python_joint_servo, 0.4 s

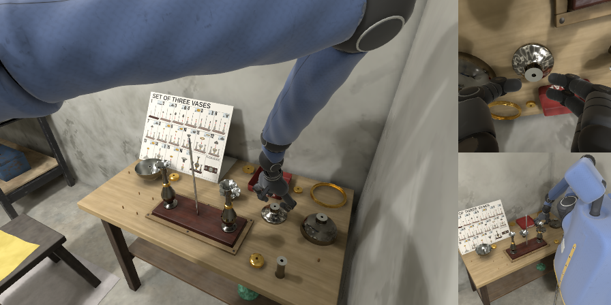R joints 70 119 -125 103 -24 -14 58, 108 -951 789, 12 -30 -95, 98 19 7, 44, tips 0 -34 159, 15 32 160, -15 32 160. Torso joints 807. Base. Camera -375 -378 1493, 67 -50 -54, -61 -79 -2
arm.servo_j([1.226, 2.084, -2.183, 1.790, -0.415, -0.252, 1.010])
arm.gripper.move(0.044)
arm.move_thumb(0.000, -0.034, 0.159)
arm.move_index(0.015, 0.032, 0.160)
arm.move_middle(-0.015, 0.032, 0.160)
torso.move(0.807)
base.move(0.000, 0.000, 0.000)

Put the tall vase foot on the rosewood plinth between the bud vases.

arm.servo_j([1.250, 2.059, -2.233, 1.766, -0.385, -0.255, 1.011])
arm.move_thumb(0.000, -0.035, 0.159)
arm.move_index(0.015, 0.033, 0.160)
